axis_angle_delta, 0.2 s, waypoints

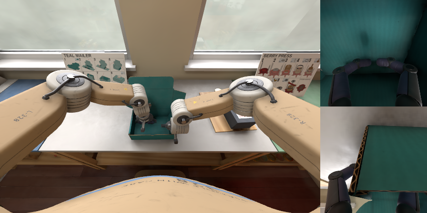R 406 -70 816, 47 1 -88, -1 100 1, 23, tips 0 -19 128, 0 21 130. L 431 86 797, 19 0 -98, 0 100 0, 10, tips 0 14 125, 0 -13 126. Base. Head 0 52. Camera 92 2 1403, 62 0 -79, 0 -100 0

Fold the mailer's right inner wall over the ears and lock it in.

right position: 0.1 -0.3 -0.3; rotation: -0.62 -0.78 0.00 0.9; gripper: 0.8; thumb: 0.0 0.4 -0.2; index: 0.0 -1.8 -0.9
left position: -0.2 0.1 -0.9; rotation: 0.64 0.77 0.03 0.2; gripper: 1.6; thumb: 0.0 0.3 0.4; index: 0.0 -0.3 0.4
base: 0.0 0.0 0.0
head: 0.2 -0.1
